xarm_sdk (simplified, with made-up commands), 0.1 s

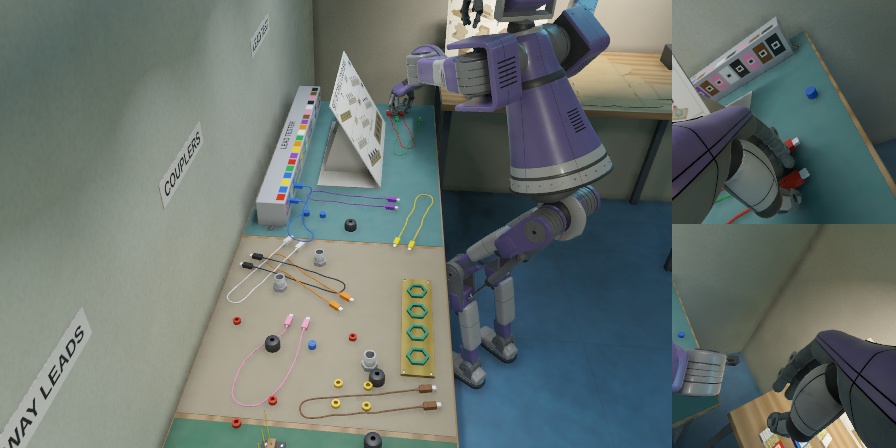R 443 -240 333, 0 0 -100, 98 -17 0, 22, tips 15 28 124, 24 65 126, 6 66 125, -10 40 66. L 568 -62 18, 0 -1 -100, -51 -86 0, 24, tips 15 -27 125, 23 -66 125, 6 -66 125, -10 -40 66. Base. Camera -791 1338 966, 62 -50 -60, -63 -78 -1
right.set_servo_cartesian([442.7, -239.9, 333.0, 179.9, 0.1, 80.0])
right.set_gripper_position(197)
right.move_thumb(14.9, 28.3, 124.1)
right.move_index(23.8, 65.4, 125.6)
right.move_middle(6.1, 65.6, 125.3)
right.move_ring(-10.2, 40.1, 65.9)
left.set_servo_cartesian([568.0, -62.3, 18.0, 179.7, -0.1, -31.0])
left.set_gripper_position(209)
left.move_thumb(15.2, -27.2, 124.6)
left.move_index(23.4, -66.0, 125.0)
left.move_middle(5.8, -65.6, 125.2)
left.move_ring(-9.8, -40.3, 65.6)
base.move(0.0, 0.0, 0.0)

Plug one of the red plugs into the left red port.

right.set_servo_cartesian([442.7, -240.0, 332.9, 179.9, 0.1, 80.0])
right.move_thumb(15.0, 28.2, 124.1)
right.move_index(23.8, 65.5, 125.6)
right.move_middle(6.8, 65.3, 125.6)
right.move_ring(-10.2, 40.1, 66.0)
left.set_servo_cartesian([568.3, -62.8, 15.3, 179.8, -0.2, -31.0])
left.set_gripper_position(211)
left.move_thumb(15.4, -27.3, 124.6)
left.move_middle(5.8, -65.5, 125.3)
left.move_ring(-9.8, -40.3, 65.0)
base.move(-0.1, 0.1, 0.0)
